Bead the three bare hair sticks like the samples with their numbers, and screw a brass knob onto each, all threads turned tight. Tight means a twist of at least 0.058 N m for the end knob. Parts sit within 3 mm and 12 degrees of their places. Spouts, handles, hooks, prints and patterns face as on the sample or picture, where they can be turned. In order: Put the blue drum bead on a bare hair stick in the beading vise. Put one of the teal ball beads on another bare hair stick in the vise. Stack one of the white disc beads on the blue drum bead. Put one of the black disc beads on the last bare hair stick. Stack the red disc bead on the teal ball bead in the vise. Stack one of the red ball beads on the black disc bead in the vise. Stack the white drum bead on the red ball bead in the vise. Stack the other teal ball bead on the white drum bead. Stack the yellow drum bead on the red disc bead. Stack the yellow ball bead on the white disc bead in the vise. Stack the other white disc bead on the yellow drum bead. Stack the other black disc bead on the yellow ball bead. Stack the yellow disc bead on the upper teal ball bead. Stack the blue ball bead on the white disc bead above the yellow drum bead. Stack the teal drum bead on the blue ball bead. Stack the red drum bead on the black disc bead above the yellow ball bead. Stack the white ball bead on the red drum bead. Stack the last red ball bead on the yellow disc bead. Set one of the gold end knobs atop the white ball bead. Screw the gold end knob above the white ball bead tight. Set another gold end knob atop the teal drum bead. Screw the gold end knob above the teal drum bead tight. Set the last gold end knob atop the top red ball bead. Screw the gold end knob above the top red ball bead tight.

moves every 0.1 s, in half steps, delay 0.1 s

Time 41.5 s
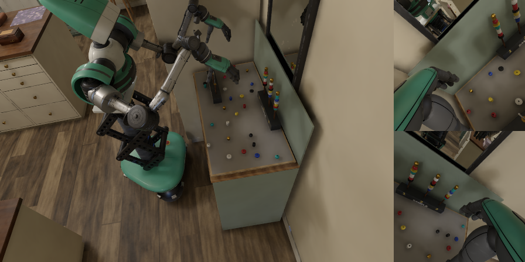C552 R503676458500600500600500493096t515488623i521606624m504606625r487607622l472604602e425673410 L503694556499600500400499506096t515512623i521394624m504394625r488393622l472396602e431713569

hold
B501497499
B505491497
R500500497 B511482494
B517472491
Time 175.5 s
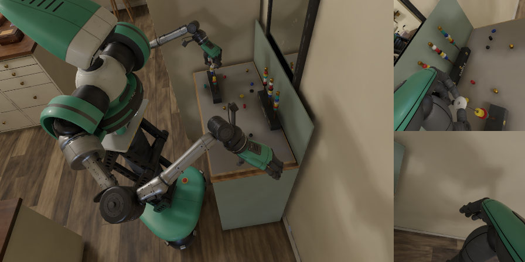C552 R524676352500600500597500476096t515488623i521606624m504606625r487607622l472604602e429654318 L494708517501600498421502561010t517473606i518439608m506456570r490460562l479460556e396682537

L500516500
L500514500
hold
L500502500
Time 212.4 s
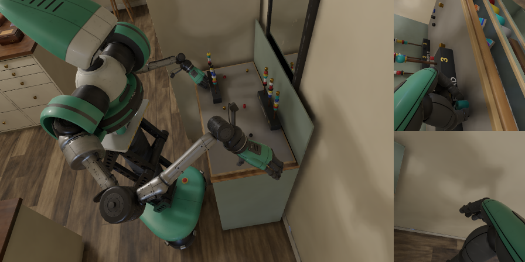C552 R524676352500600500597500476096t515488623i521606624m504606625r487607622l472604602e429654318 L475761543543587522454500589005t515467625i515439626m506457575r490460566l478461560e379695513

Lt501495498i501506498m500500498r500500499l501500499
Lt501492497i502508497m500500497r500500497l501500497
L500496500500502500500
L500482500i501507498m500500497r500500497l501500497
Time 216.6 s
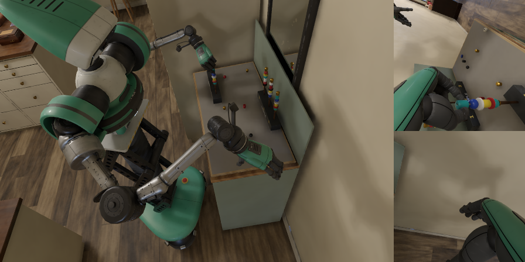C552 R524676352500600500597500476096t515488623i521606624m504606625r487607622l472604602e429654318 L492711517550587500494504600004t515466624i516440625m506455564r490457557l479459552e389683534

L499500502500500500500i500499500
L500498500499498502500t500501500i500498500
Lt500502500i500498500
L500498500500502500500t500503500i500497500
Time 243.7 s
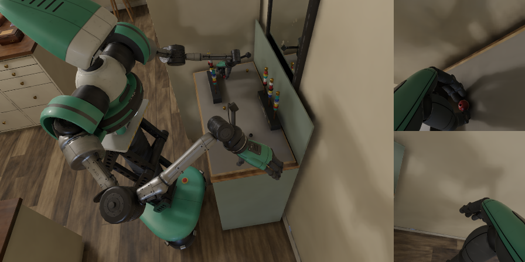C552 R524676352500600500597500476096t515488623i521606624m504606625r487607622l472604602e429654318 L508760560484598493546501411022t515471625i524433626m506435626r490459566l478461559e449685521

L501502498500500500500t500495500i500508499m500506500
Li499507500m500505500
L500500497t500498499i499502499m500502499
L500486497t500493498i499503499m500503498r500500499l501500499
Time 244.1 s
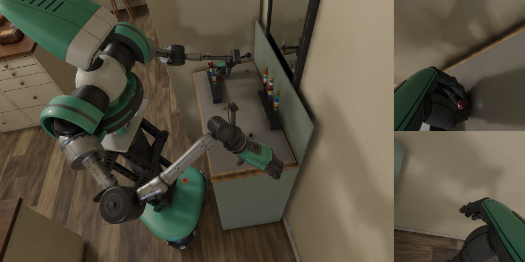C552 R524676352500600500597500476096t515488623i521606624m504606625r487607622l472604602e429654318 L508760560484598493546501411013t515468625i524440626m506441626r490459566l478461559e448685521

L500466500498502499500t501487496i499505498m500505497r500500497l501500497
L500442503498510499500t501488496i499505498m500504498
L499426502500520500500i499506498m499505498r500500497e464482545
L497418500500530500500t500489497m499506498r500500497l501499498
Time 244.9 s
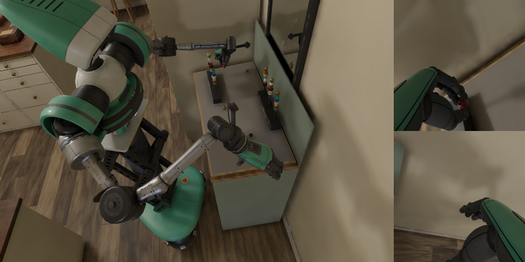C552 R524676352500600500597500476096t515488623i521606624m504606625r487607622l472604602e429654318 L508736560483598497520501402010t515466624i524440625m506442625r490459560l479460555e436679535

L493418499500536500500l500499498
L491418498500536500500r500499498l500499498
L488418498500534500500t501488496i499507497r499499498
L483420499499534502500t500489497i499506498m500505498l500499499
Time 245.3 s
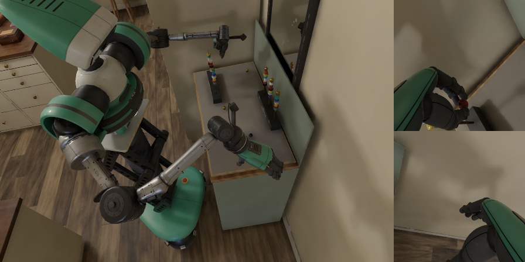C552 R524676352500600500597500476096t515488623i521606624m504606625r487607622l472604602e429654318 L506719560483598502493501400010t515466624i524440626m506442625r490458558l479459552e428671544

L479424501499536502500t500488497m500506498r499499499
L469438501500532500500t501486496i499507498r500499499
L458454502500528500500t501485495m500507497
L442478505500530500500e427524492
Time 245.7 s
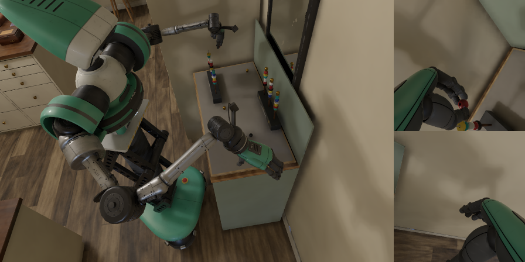C552 R525676352500600500597500476096t515488623i521606624m504606625r487607622l472604602e429654318 L502703560483598506468500405010t515466625i524440626m506441626r490457556l478458551e418669547

L434498506500530500500
L445510505502524501500i498508497
L465514502502518501500
L484512500t501488496i498507498m499506497
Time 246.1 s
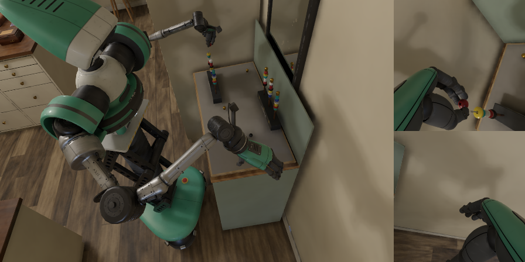C552 R524676352500600500597500476096t515488623i521606624m504606625r487607622l472604602e429654318 L490701561485598509450500414010t515466624i524441626m507441626r490457556l478458551e402674544

Lt501490497i499505498m499505498
hold
hold
L499510502499500502500
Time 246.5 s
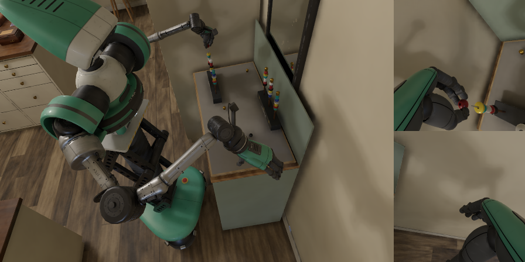C552 R525676352500600500597500476096t515488623i521606624m504606625r487607622l472604602e429654318 L488702561485598510446500416010t515466624i524441625m506442625r490457556l478458551e399675543

L499520502500500503500
L500522500
L501518498
L500516500
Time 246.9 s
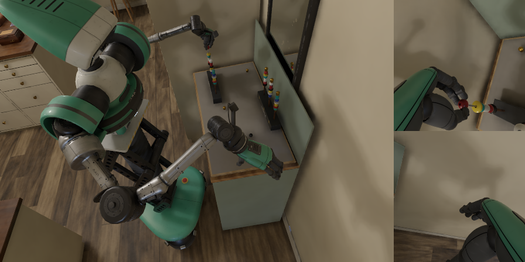C552 R524676352500600500597500476096t515488623i521606624m504606625r487607622l472604602e429654318 L488705561484598510446500416010t515466624i524441625m506442626r490457556l478458551e399676542

L500514500
L500508500
hold
hold
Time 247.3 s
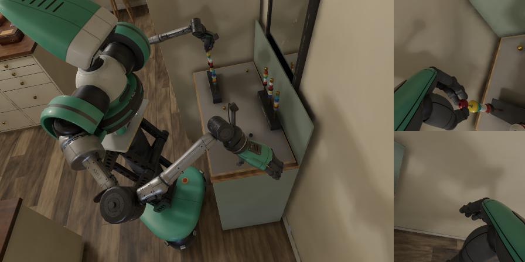C552 R524676352500600500597500476096t515488623i521606624m504606625r487607622l472604602e429654318 L488708561484598510446500416010t515466624i524441625m506442626r490457556l478458551e398676542

L500514500
L500526500
L500520500e494496501
hold
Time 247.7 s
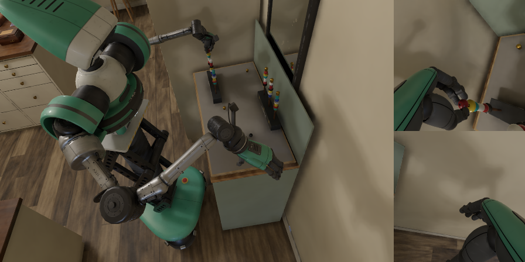C552 R524676352500600500597500476096t515488623i521606624m504606625r487607622l472604602e429654318 L488711561484598510446500416010t515466624i524441625m506442626r490457556l478458551e398677541

L500500500
hold
Lt500492498i499504499m500504498
L500498500500502500500t500497499i500501499m500501499
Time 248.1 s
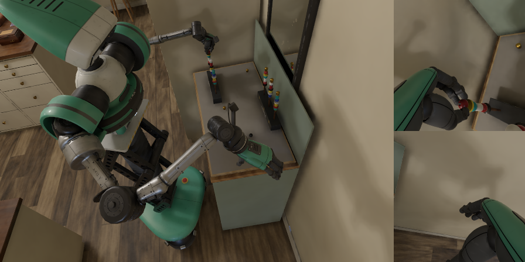C552 R524676352500600500597500476096t515488623i521606624m504606625r487607622l472604602e429654318 L488712561484598510446500416010t515466624i524441625m506442626r490457556l478458551e397676542

Lt500501500i500499500m500499500
L500500500500500500500t500501500i500499500m500499500
L500500500500498500500t500502500i500498500m500498500
Lt500502500i500497500m500497500
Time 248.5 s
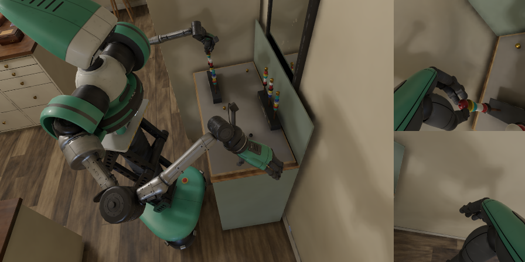C552 R524676352500600500597500476096t515488623i521606624m504606625r487607622l472604602e429654318 L488712561484598510446500416013t515468625i525439625m506440626r490457556l478458551e397676542

L500496500500500500500t500505500i500494500m500493500r500501501l500501501
L500476500t500506500i499493500m500492500r500501502l500500503
L500458500r500502506l500501504
L509454502498498499500r500501504l501503504
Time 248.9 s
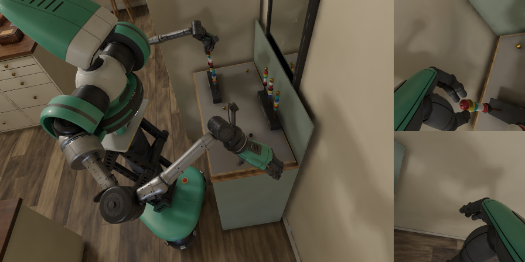C552 R525676352500600500597500476096t515488623i521606624m504606625r487607622l472604602e429654318 L488710561484598510446500416024t515473625i524434625m506434625r490458557l478459552e398676542

L522464502498496499500r500503504l501502505
L546488506497494495500r500502503
L569514510496492492500r500501503e556486514
L585532512496490489500l500500502e564480513
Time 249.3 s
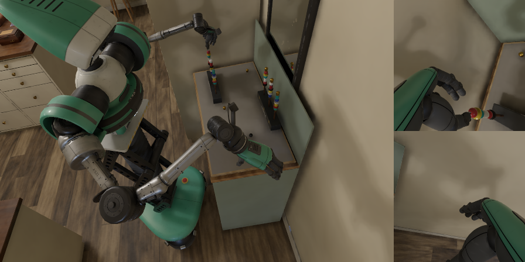C552 R524676352500600500597500476096t515488623i521606624m504606625r487607622l472604602e429654318 L493703562485599508448499414029t515475625i524431625m506431625r490461563l479461558e404674544

L592540513496488486500e569480510
L594542511496488486500r500499501
L591546512496488486500r500499501
L588550512496488486500r500499501
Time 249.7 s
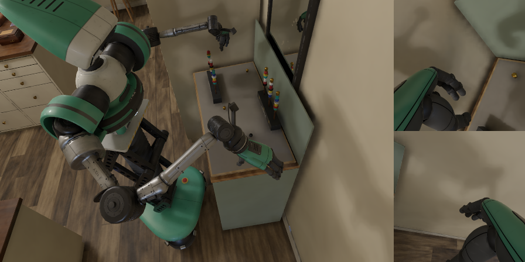C552 R525676352500600500597500476096t515488623i521606624m504606625r487607622l472604602e429654318 L512712564493600504455500411029t515475625i524431625m506431625r490461565l478461560e419670546

L585556512494488485500
L580564513494486485500r500500501
L573574508494488485500
L563584505496488486500
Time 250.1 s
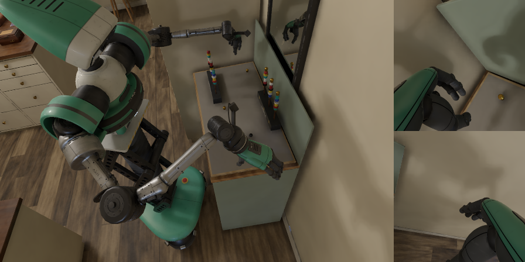C552 R524676352500600500597500476096t515488623i521606624m504606625r487607622l472604602e429654318 L530723568501600500465501407029t515475625i524431625m506431625r490460566l478461560e434671542

L552590503496488486500
L538594500496488486500
L524594499497490487500
L513580497498492490500
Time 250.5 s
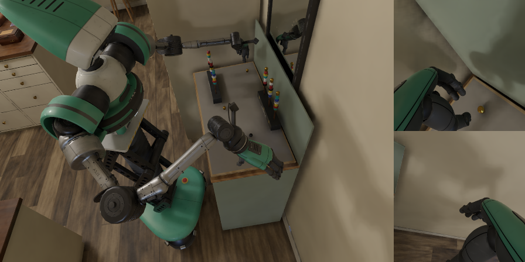C552 R525676352500600500597500476096t515488623i521606624m504606625r487607622l472604602e429654318 L541742569510599497473500404029t515475625i524431625m506431625r490460566l478461560e446679530

L505558497499494492500
L503530497
hold
hold
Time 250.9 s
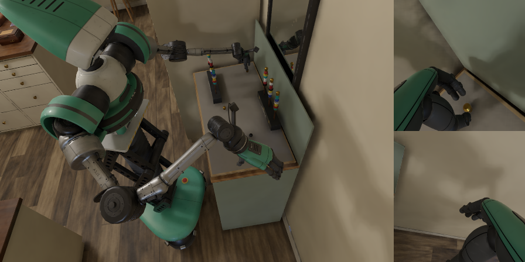C552 R525676352500600500597500476096t515488623i521606624m504606625r487607622l472604602e429654318 L543754569516599496477500403029t515475625i524431625m506431625r490460566l478461560e451681523

hold
L498510499
L500518500
L500520500
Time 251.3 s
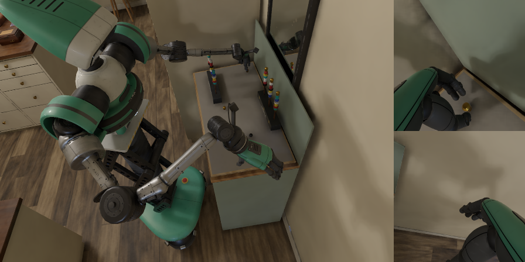C552 R524676352500600500597500476096t515488623i521606624m504606625r487607622l472604602e429654318 L543756569516599496477500403029t515475625i524431625m506431625r490460566l478461560e451682523

L500518500
L500516500
L500510500
hold
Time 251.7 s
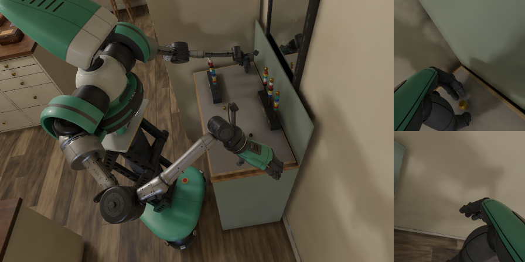C552 R524676352500600500597500476096t515488623i521606624m504606625r487607622l472604602e429654318 L543760569516599496477500403029t515475625i524431625m506431625r490460566l478461560e454682520

L500502500
hold
hold
L499498502498498499500t500496500i500502500m500503500
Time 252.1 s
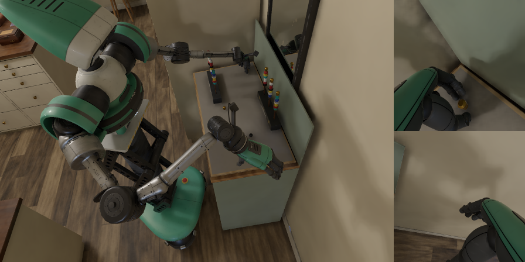C552 R524676352500600500597500476096t515488623i521606624m504606625r487607622l472604602e429654318 L543760569516599496477500403029t515475625i524431625m506431625r490460566l478461560e454682520

Lt500494500i500504500m500505500
Lt500494500i500504500m500505500
L500498500502502501500t500495500i500505500m500505500
Lt500495500i500505500m500505500
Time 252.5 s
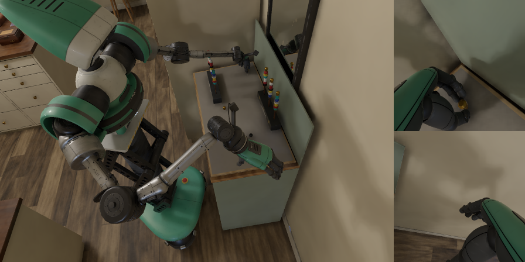C552 R524676352500600500597500476096t515488623i521606624m504606625r487607622l472604602e429654318 L543760569517599496478500402019t515470625i524435625m506436625r490460566l478461560e454682520

L500498500500498500500t500495500i500505500m500505500
Lt500495500i500505500m500505500
L500498500500502500500t500500499i500505500m500501500
L500484500t500495498i500501499m500502498
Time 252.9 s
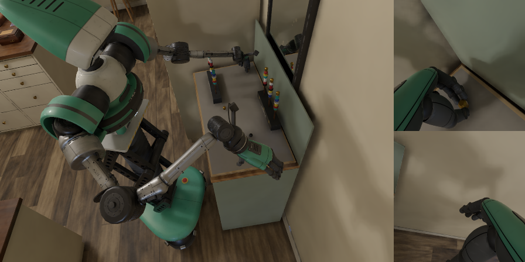C552 R525676352500600500597500476096t515488623i521606624m504606625r487607622l472604602e429654318 L543760569516599496478500402011t515466625i524440626m506441626r490460566l478461560e454682520

L498466499500500500500t501489496i499503498m500504497r500499498l501500498
L490444497t502483495i499504498m500506497r500500497
L479426491i499506498m500507497l501500497
L464416484t501486496i499507498r500500497
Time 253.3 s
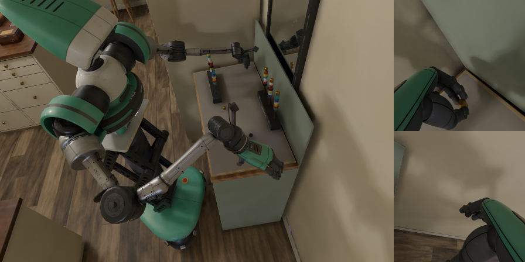C552 R525676352500600500597500476096t515488623i521606624m504606625r487607622l472604602e429654318 L542751568516599497478500402009t515464624i524440625m506441625r490460564l479461558e449682524

L453414475r500500497l501500497e431478563
L446416472r500500497
L444418470r500500497l500500498
L443420469i498508497m500505498r500500497l500500498
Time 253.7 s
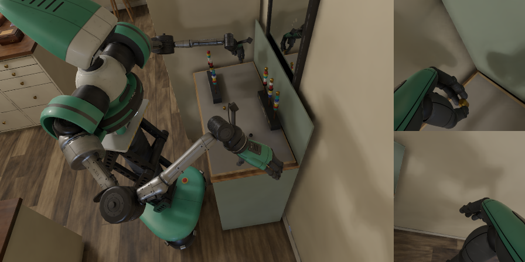C552 R524676352500600500597500476096t515488623i521606624m504606625r487607622l472604602e429654318 L532733563517599497478501402008t515464624i525439625m506442624r490460561l480461555e435678537

L443422469
L441422468r500499498l500499498
L438424468
L437428467
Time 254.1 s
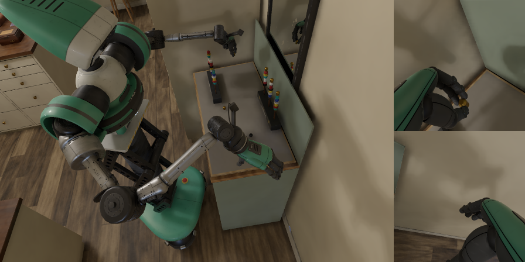C552 R525676352500600500597500476096t515488623i521606624m504606625r487607622l472604602e429654318 L520716556517598497478501403008t515464624i525439625m506442624r491460558l479460553e423673544

L434430467r499499499l500499499
L428438465
L423450461
L420468459r500499499l500499499e445518489
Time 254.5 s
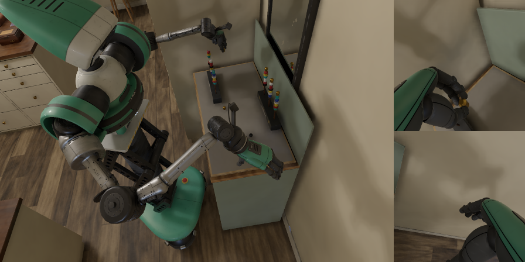C552 R525676352500600500597500476096t515488623i521606624m504606625r487607622l472604602e429654318 L506702549517598496478500403008t515464624i525439625m506442624r490459557l478459552e412675544

L420486459e440516485
L434500467
L454506478
L478508490
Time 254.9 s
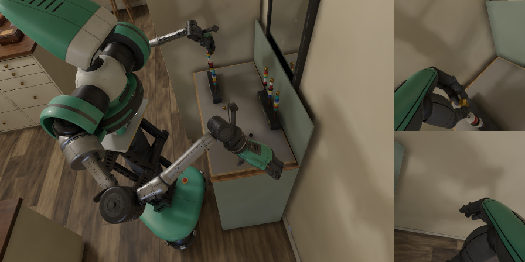C552 R524676352500600500597500476096t515488623i521606624m504606625r487607622l472604602e429654318 L491700541517598496478500403008t515464624i525439625m506442624r490458556l478458551e400679540

L493504497
hold
hold
L501504496502500504500
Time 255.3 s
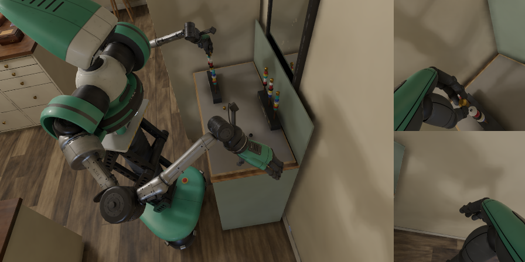C552 R525676352500600500597500476096t515488623i521606624m504606625r487607622l472604602e429654318 L489700540516599496478500402008t515464624i525439625m506442624r490458556l478458551e397680539

L500508490502500507500i498509497m500504499r500499500
L502510491504500508500
L503510497504500508500
L503512500
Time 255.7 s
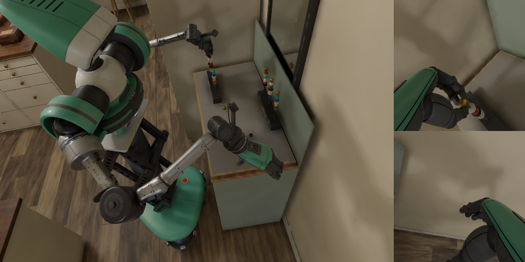C552 R524676352500600500597500476096t515488623i521606624m504606625r487607622l472604602e429654318 L489702538512599498478501403008t515464624i525440625m506442625r490457556l478458551e400679540

L500512500502500501500
L500510500
L500508500
L500506500
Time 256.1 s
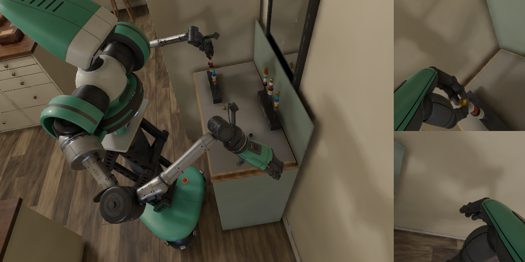C552 R524676352500600500597500476096t515488623i521606624m504606625r487607622l472604602e429654318 L490705538510599499478502403008t515464624i525440625m506442625r490457556l478458551e400679541

L498506499
hold
hold
L499500502500516500500
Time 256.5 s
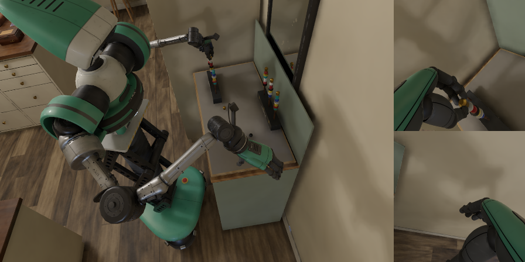C552 R524676352500600500597500476096t515488623i521606624m504606625r487607622l472604602e429654318 L490706538510599499478502403008t515464624i525439625m506442625r490457556l478458551e400679540

L499500502500530500500e464490500
L499500502500536500500
L499500502500538500500
L499500502498538499500
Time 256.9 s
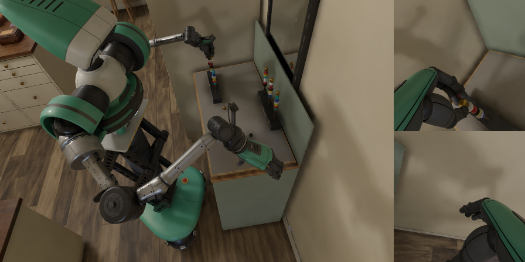C552 R524676352500600500597500476096t515488623i521606624m504606625r487607622l472604602e429654318 L489706539510599497458501409008t515464624i525440625m506442625r490457556l478458551e395677540

L499500502498538499500
L499500502500538500500t502487496
L499500502501538498500e470502486
L500500500500538500500e478512482
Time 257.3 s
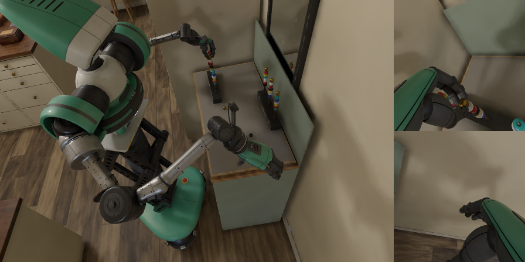C552 R524676352500600500597500476096t515488623i521606624m504606625r487607622l472604602e429654318 L489706539508599494434501425008t516464624i525439625m506442625r490457556l478458551e387677538

L500500500498538499500
L502500501498538499500
L500500500500534500500e488502493
L500500500500520500500
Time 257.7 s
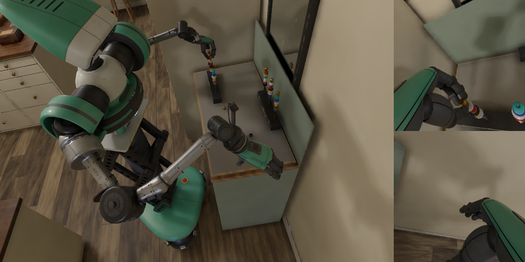C552 R524676352500600500597500476096t515488623i521606624m504606625r487607622l472604602e429654318 L489706539507599491416501446008t516464624i525439625m506442625r490457556l478458551e383677536

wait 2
Lt501490496i498508497m500503499
Lt500497499i499503499m500501500
Lt500501500i500499500m500499500
Lt500501500i500499500
L501500498503492503500t500502500i500498500m500498500
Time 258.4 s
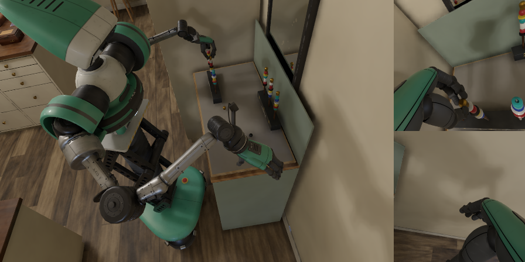C552 R524676352500600500597500476096t515488623i521606624m504606625r487607622l472604602e429654318 L489706539506599491413501451010t516465624i525439625m506442625r490457556l478458551e382678535

L501500498506482505500t500502500i500498500m500497500
L503500497507472508500t500507500i500494500m500493500r500501501l500501501
L504498495507468511500i499494500m500492500r500503503
L504496498508470509500i499497500m500495500r500502506l501502505
